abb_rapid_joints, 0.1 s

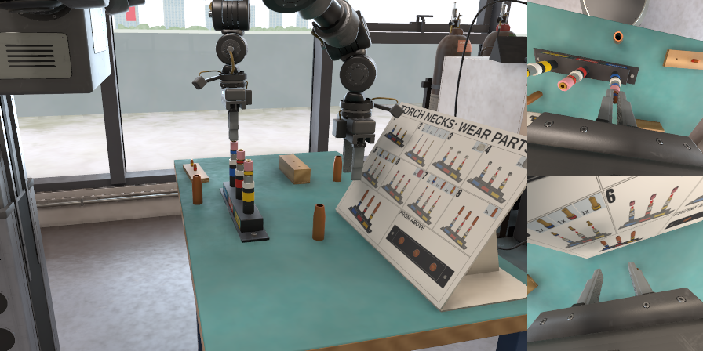R joints 95 4 -128 59 -59 23 -25, 641 -141 132, 0 0 -100, -9 -100 0, 45. L joints 104 8 -119 117 -60 1 13, 419 83 172, 0 0 -100, 5 100 0, 9. Torso joints 832. Base. Camera 240 -972 414, 23 92 -31, 97 -24 1
T_ROB_R: MoveAbsJ [94.9,3.6,-128.1,58.7,-58.9,22.7,-24.8], vmax, fine, tool0;
T_ROB_R: g_MoveTo 45.5;
T_ROB_L: MoveAbsJ [104.0,7.9,-119.1,117.0,-59.6,0.7,13.0], vmax, fine, tool0;
T_ROB_L: g_MoveTo 9.0;
Set_torso [832.0];
Set_base [0.0,0.0,0.0];

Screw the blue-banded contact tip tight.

T_ROB_L: MoveAbsJ [104.2,7.8,-119.5,117.0,-59.2,0.8,7.0], vmax, fine, tool0;
T_ROB_L: g_MoveTo 6.0;
